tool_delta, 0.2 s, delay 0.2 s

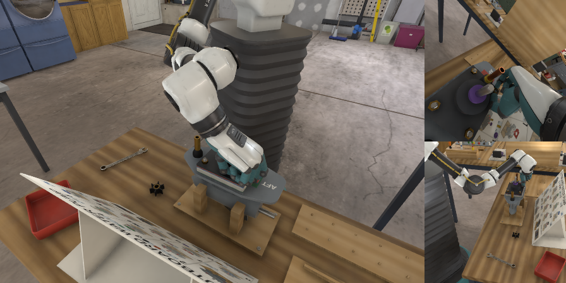R 62 369 350, -1 100 0, 94 1 -34, 5, tips 18 33 106, 18 62 108, 7 43 72, -9 40 64, -21 39 58. Base. Camera 562, 1 61 79, 100 -1 0

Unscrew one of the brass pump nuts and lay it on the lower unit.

R500501499499500502495t501508496i502491496m500500499r499500500l500500500
